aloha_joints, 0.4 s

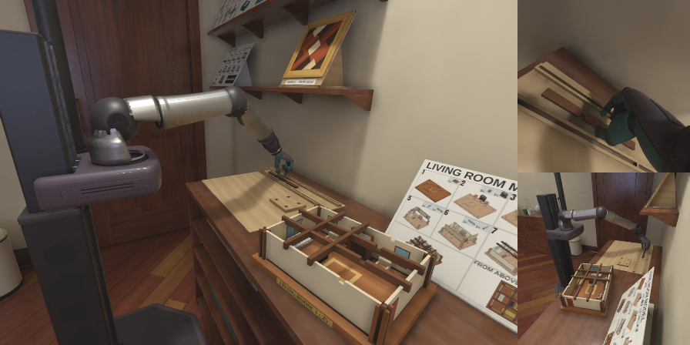R joints -5 83 41 47 95 -38 -117, 766 242 43, 0 0 -100, 100 0 0, 11, tips 15 28 124, 15 65 125, 6 44 74, -10 40 66, -22 39 60. Torso joints 695. Base. Camera 71 -766 460, 46 83 -32, 88 -48 2
[-0.095, 1.450, 0.724, 0.813, 1.660, -0.666, -2.039, 0.11, 0.015, 0.028, 0.124, 0.015, 0.065, 0.125, 0.006, 0.044, 0.074, -0.010, 0.040, 0.066, -0.022, 0.039, 0.060, 0.695, 0.000, 0.000, 0.000]

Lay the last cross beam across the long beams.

[-0.101, 1.462, 0.722, 0.798, 1.659, -0.667, -2.044, 0.11, 0.015, 0.028, 0.124, 0.015, 0.065, 0.125, 0.006, 0.044, 0.074, -0.010, 0.040, 0.066, -0.022, 0.039, 0.060, 0.695, 0.000, 0.000, 0.000]
